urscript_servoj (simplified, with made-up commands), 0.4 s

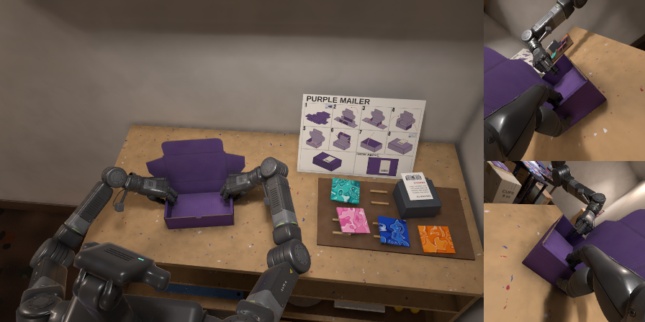R joints 62 19 -38 51 92 -86 -86, 586 -112 45, 9 25 -96, -17 96 23, 5, tips 15 37 124, 23 57 124, 7 57 124, -11 43 56, -22 41 51. L joints 52 30 -40 78 88 -71 -60, 552 114 43, 14 -21 -97, -11 97 -22, 5, tips 15 -37 123, 23 -58 124, 6 -58 124, -11 -43 56, -22 -42 50. Torso joints 275. Base. Camera -199 -300 1241, 62 11 -77, 12 -99 -5
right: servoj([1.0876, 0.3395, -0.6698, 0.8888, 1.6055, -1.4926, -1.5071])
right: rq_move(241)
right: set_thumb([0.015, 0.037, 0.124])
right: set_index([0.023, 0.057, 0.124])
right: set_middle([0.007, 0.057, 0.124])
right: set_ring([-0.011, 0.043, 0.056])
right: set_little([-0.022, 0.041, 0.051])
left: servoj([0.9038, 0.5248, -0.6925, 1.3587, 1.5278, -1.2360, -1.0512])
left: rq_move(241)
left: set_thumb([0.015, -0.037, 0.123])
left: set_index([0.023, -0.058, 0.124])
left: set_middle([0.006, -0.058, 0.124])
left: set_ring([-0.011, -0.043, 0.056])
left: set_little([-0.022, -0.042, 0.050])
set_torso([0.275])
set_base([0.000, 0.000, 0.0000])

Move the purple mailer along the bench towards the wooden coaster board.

right: servoj([0.9195, 0.4688, -0.6349, 1.2725, 1.5621, -1.3570, -1.2230])
right: rq_move(255)
right: set_thumb([0.016, 0.049, 0.120])
right: set_index([0.022, 0.051, 0.122])
right: set_middle([0.006, 0.050, 0.121])
right: set_little([-0.021, 0.042, 0.052])
left: servoj([0.9591, 0.4850, -0.6944, 1.2374, 1.6109, -1.3564, -1.2152])
left: rq_move(255)
left: set_thumb([0.017, -0.051, 0.119])
left: set_index([0.022, -0.052, 0.122])
left: set_middle([0.006, -0.052, 0.122])
set_base([0.000, 0.000, -0.0002])
